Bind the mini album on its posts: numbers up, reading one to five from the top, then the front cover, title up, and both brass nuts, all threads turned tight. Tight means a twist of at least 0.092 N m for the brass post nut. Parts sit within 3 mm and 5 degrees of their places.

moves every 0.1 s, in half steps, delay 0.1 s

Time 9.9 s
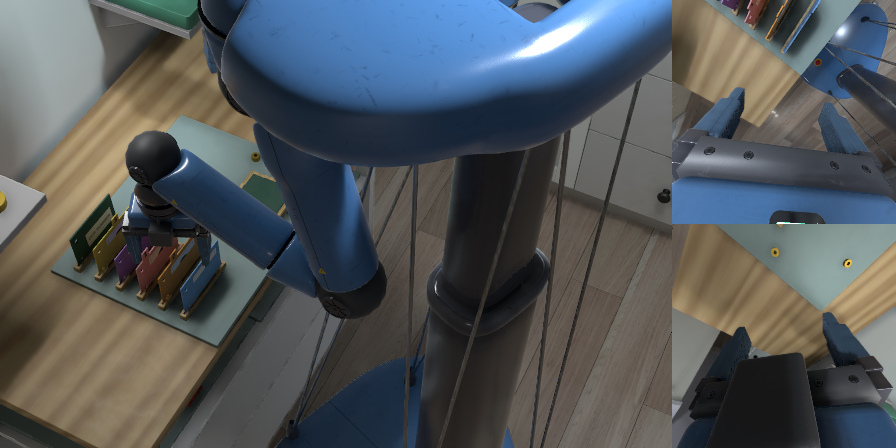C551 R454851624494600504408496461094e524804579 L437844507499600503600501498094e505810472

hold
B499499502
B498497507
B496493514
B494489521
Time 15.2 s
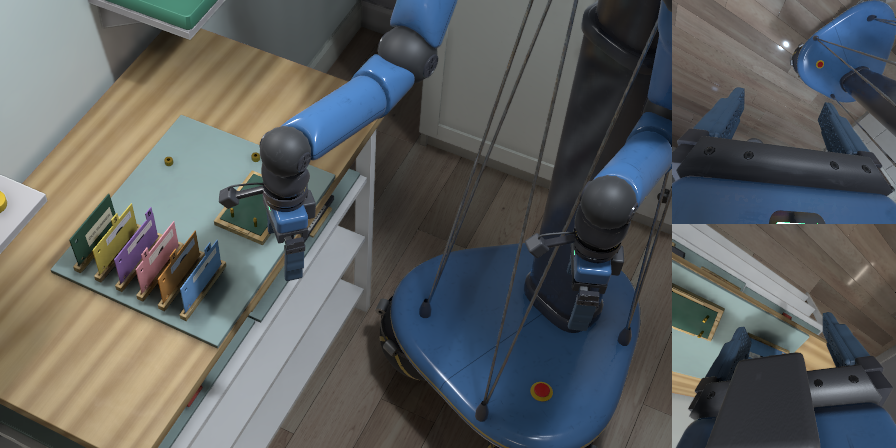C551 R478868526496600495531496405094e528818593 L593861500497600499510501600094e634823566

R500538500e500540500 L500538500e500540500
R502538501e500540500 L500536500e500540500
R502538501e500540500 L500538500e500540500
R500538500e500540500 L500538500e500540500
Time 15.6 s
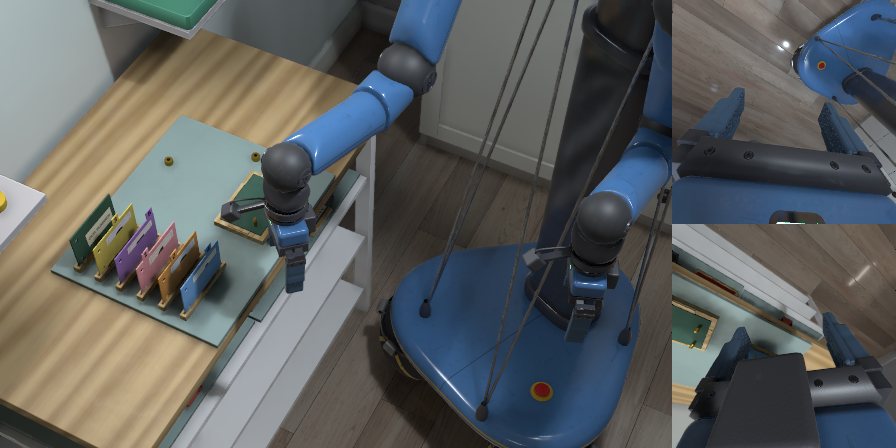C551 R478876526496600495531496405094e528827593 L593869500497600499510501600094e634832566

R500538500e500540500 L500538500e500540500
R500536500e500540500 L500536500e500540500
R500530500e498540499 L500530500e499542497
R500518500e498530499 L500518500e498532496
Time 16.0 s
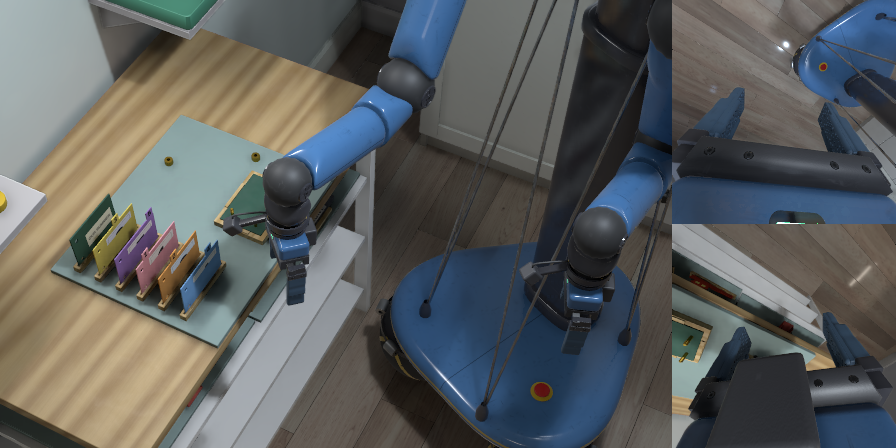C551 R478885526496600495531496405094e528835593 L593878500497600499510501600094e634841566

hold
hold
hold
hold
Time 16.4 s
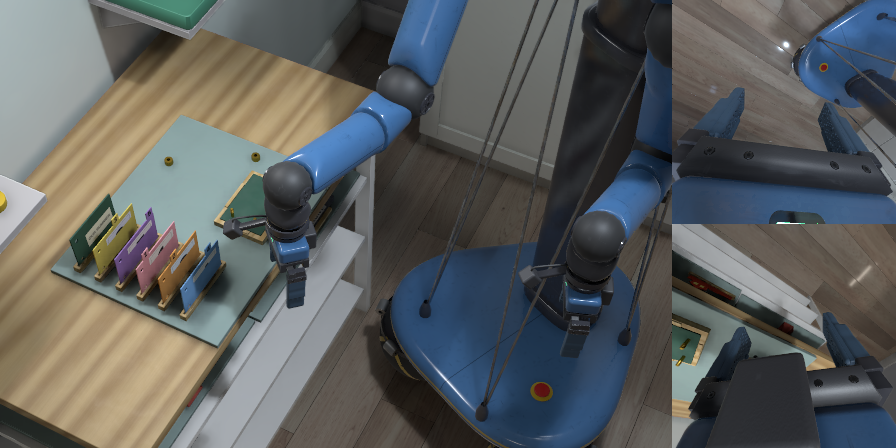C551 R478886526496600495531496405094e528839593 L593879500497600499510501600094e634845566

hold
R491496495492514498460
R480492490483526494460
R471490490479530492460
R468488490477530491460
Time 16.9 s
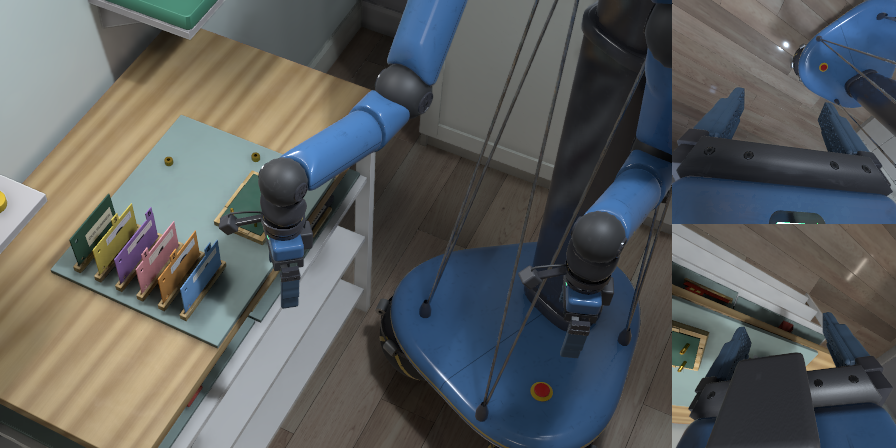C551 R476885525497599489522490403091e527839594 L593879500497600499510501600094e634845566

R465486488476530493460
R461486488476530493466
R457484490477530491500
R456482492477530491500
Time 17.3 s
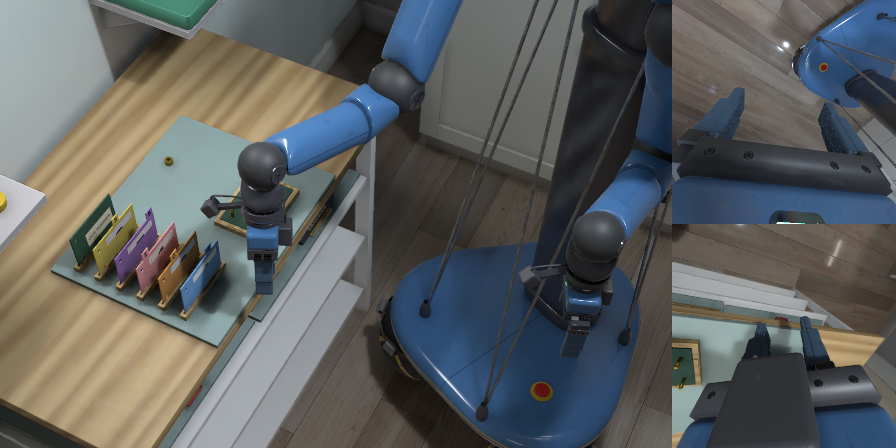C551 R468882523499596472498472404033e524839596 L593879500497600499510501600094e634845566

R453480493476530493500
R451480496476530493500
R452480499477528491500
R451480501477528491500
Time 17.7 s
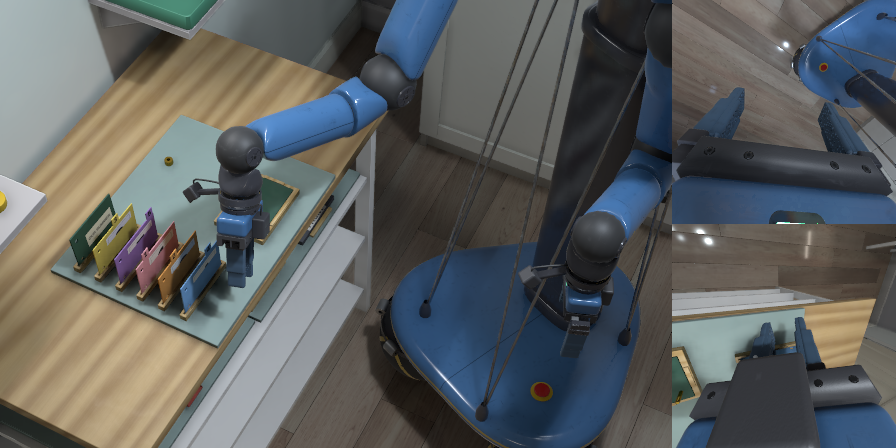C551 R458878521497590456474457414028e520838599 L593879500497600499510501600094e634845566

R451482503477528491500
R453482509477530491500
R454484514478530489500
R456484518479530488500
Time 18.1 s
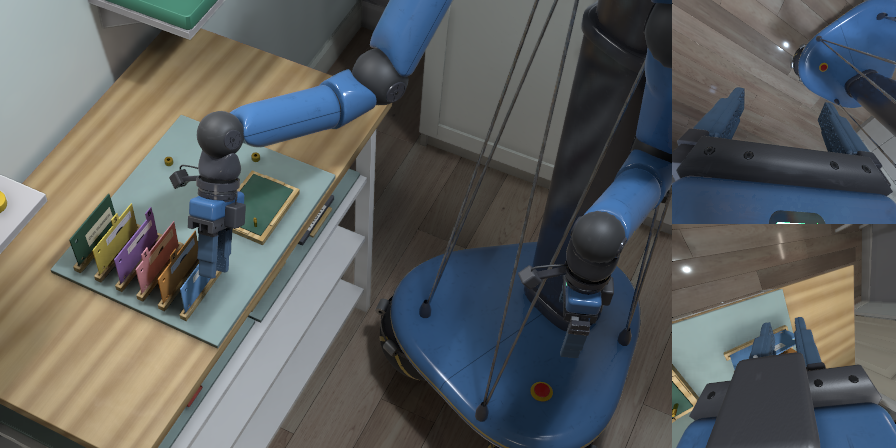C551 R447874522492581443453446430028e517838602 L593879500497600499510501600094e634845566

R459486525479530488500
R464488529480528486500
R468492537481528484500
R473496542483530482500
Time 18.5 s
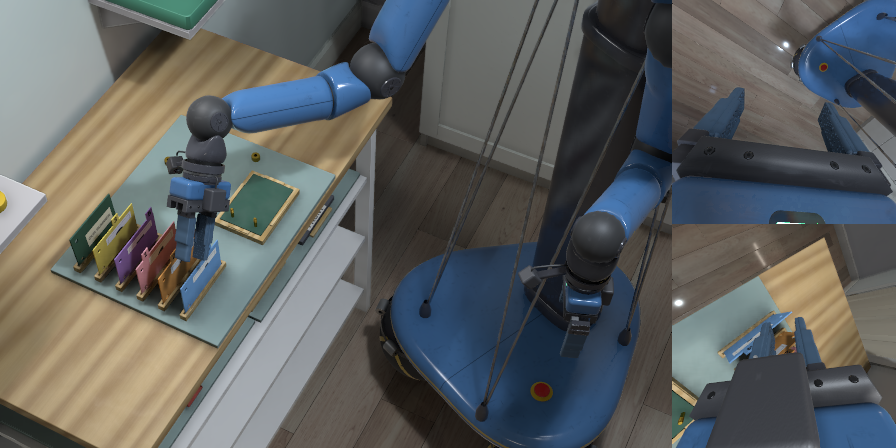C551 R438871527485573433434442452028e516839606 L593879500497600499510501600094e634845566

R477498547485530482500
R479498550486528480500
R482502552486528480500
R484506553486530480500
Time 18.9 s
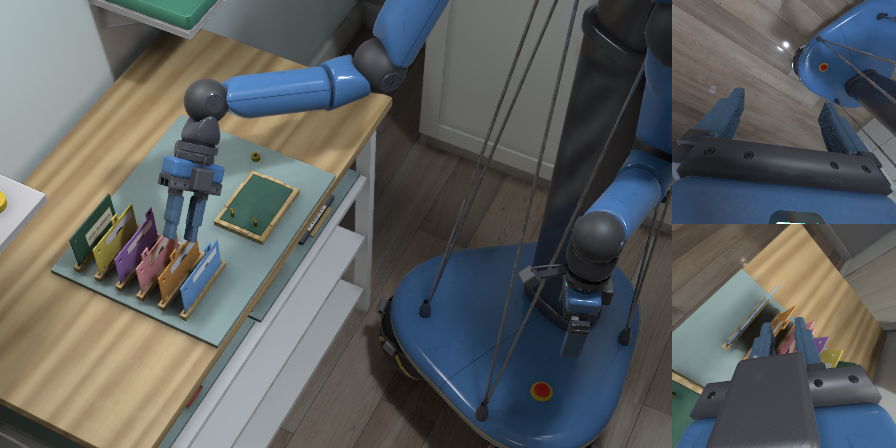C551 R433870538480567428418448475028e517841611 L593879500497600499510501600094e634845566

R482506552487530478500
R484508553487528478500
R485508549487528478500
R484512546487528478500
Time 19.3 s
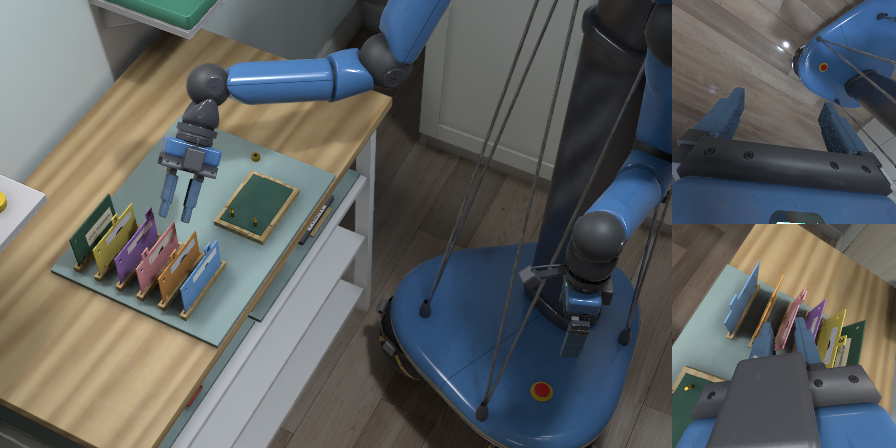C551 R429872549474563427408461499028e520843616 L593879500497600499510501600094e634845566

R484514542487528478500
R482516538487528478500
R480516530486528477500
R478518524486528477500
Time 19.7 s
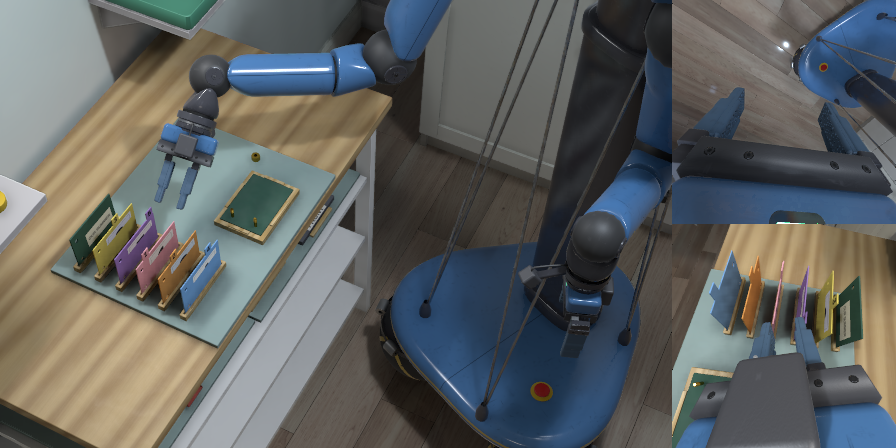C551 R425875559469561427405478523028e522844620 L593879500497600499510501600094e634845566

R480518518487528478500
R481516512487524478500
R490510505492514486500
hold
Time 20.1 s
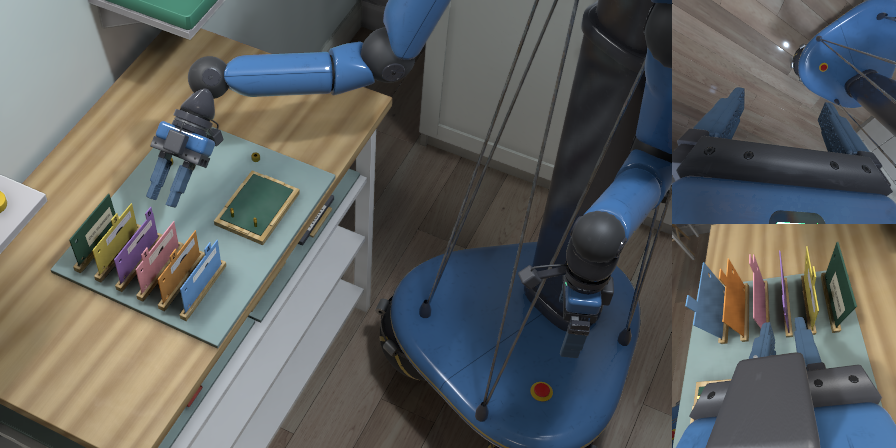C551 R421879563464559427410498543028e521843621 L593879500497600499510501600094e634845566

hold
hold
hold
R496506491
R492514481
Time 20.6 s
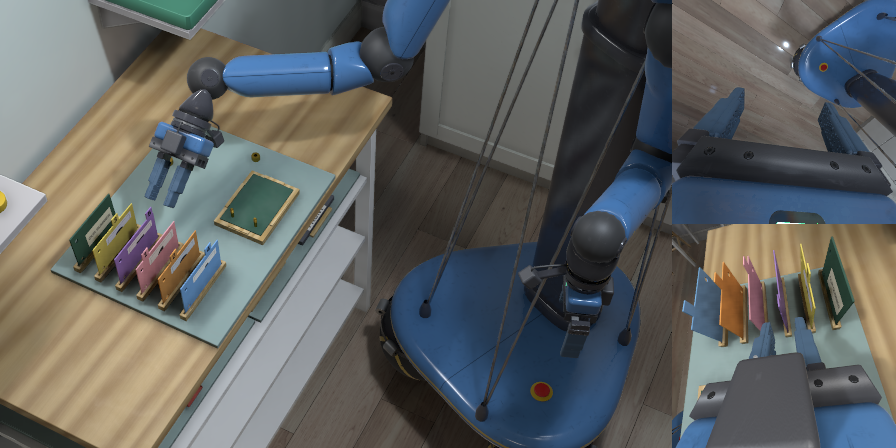C551 R421879563464559428411500545028e520843621 L593879500497600499510501600094e634845566

R485522470
R482530464
R485524467
R492516479
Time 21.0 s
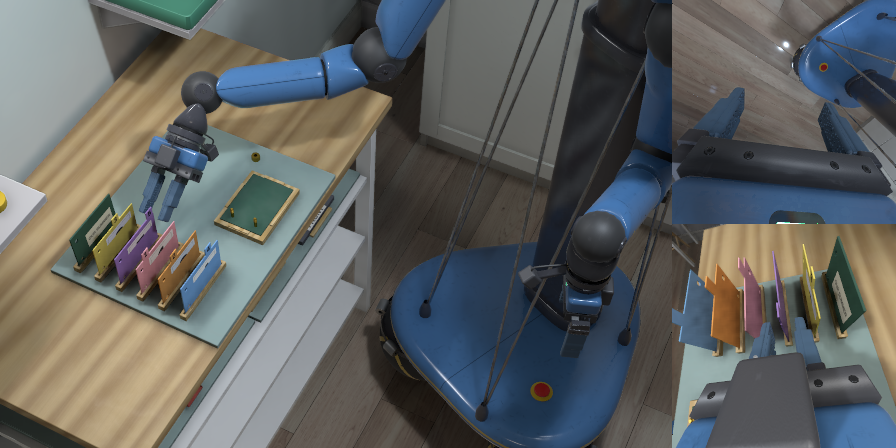C551 R418883558464559427410500545028e516841618 L593879500497600499510501600094e634845566

R496506491
R499502497
hold
R500500500500500500472
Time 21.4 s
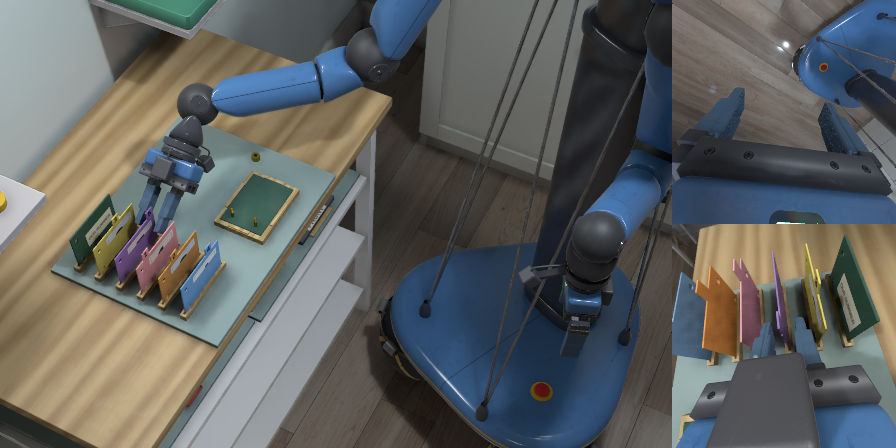C551 R416886554464559428411500545028e514840617 L593879500497600499510501600094e634845566

hold
hold
hold
hold
hold
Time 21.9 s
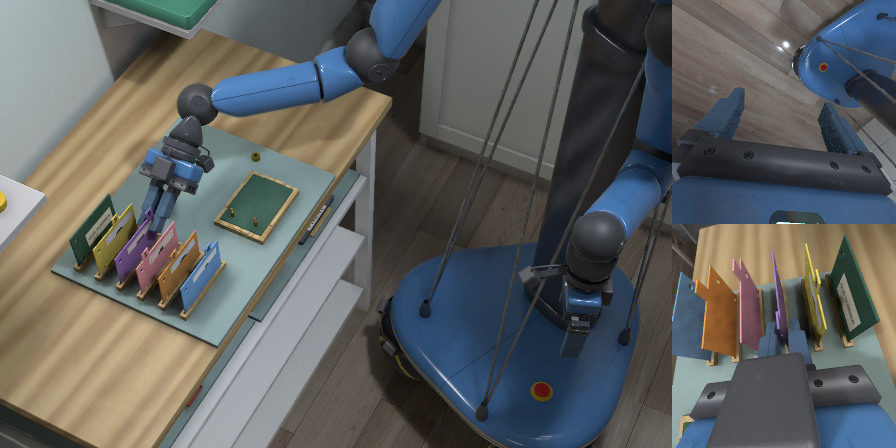C551 R416886554464559428411500545015e514840617 L593879500497600499510501600094e634845566

hold
hold
R500490500
R500480500
R502470501
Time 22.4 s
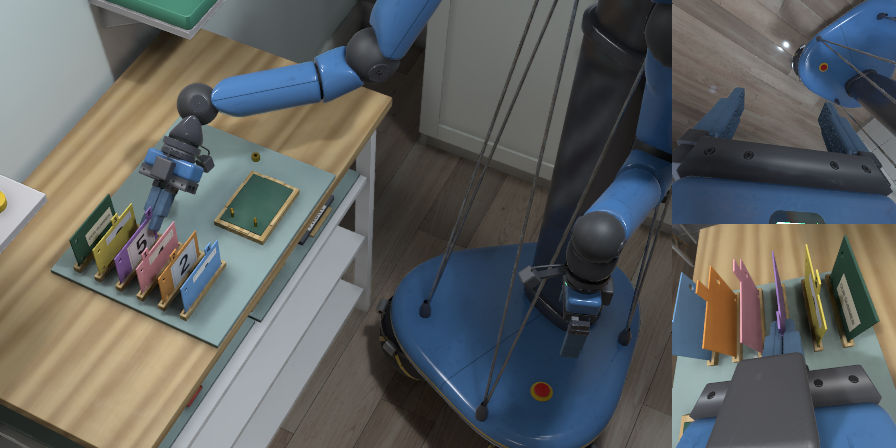C551 R416886554464559428411500545005e514840617 L593879500497600499510501600094e634845566

R502464504498502499500
R505468510495508490500
R511478521488514481500
R513484529484516476500
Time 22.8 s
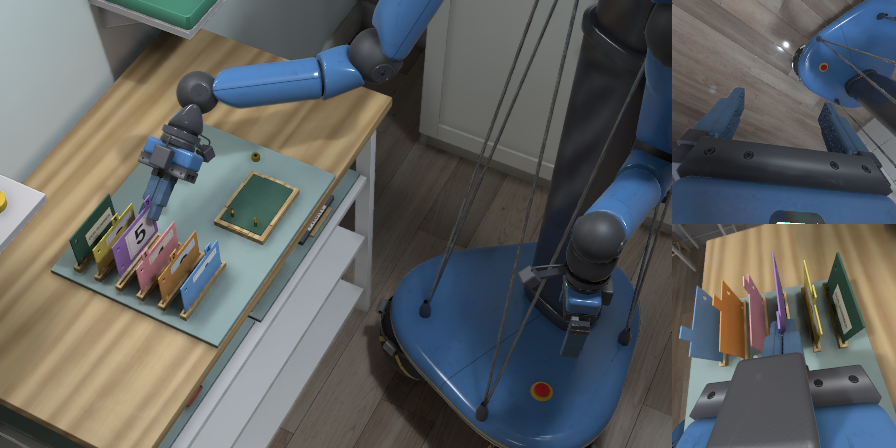C551 R417879555464558428411502546005e516841617 L593879500497600499510501600094e634845566

R516488535482518473500
R520492537483518471500
R521494538483518471500
R525498541483518471500
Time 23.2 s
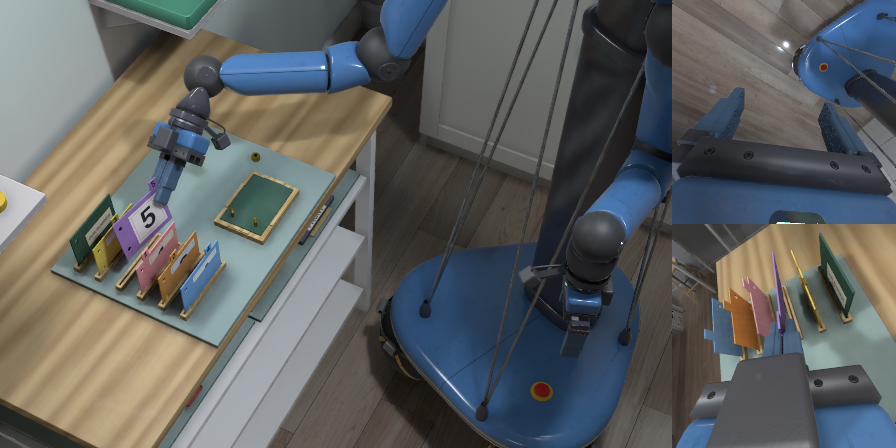C551 R420876563465556425422527556005e520843621 L593879500497600499510501600094e634845566

R526500542480516472500
R528504543480514472500
R529504541481512470500
R533506538481510470500
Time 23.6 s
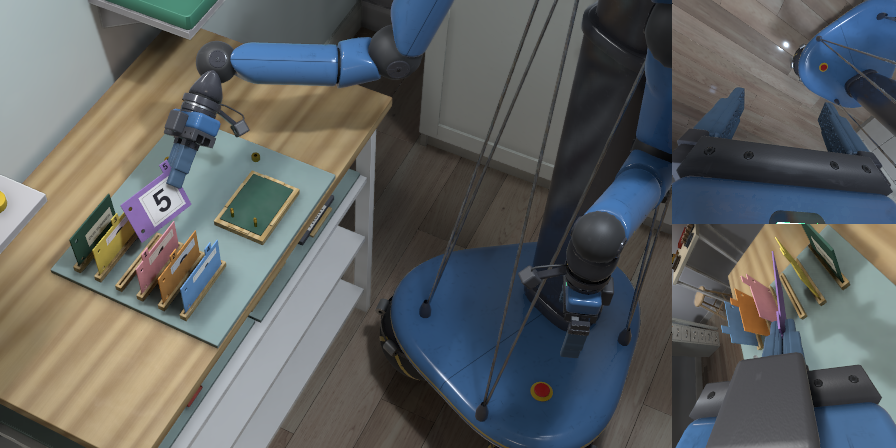C551 R426876572468552421438551559005e525845625 L593879500497600499510501600094e634845566

R537506536479508469500
R541506532479504469500
R544506529478500470500
R548506524476496469500
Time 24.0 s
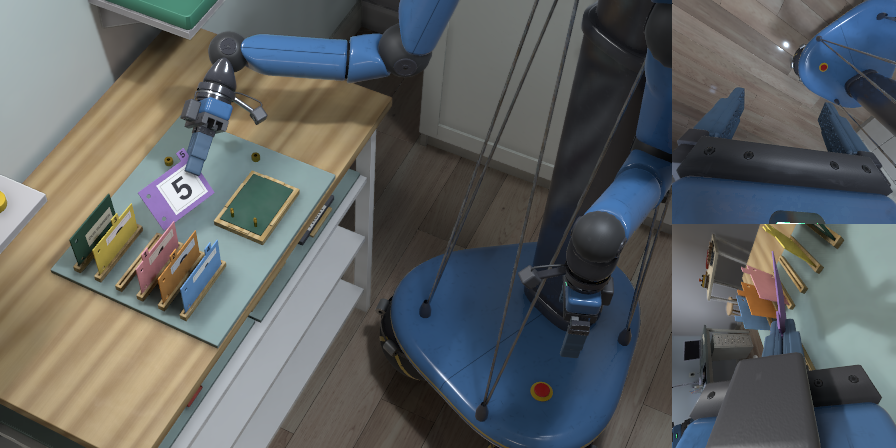C551 R434877580474547415456573553005e529846627 L593879500497600499510501600094e634845566

R551508519476492469500
R552508515478488470500
R553506513480486472500
R551506512481486470500
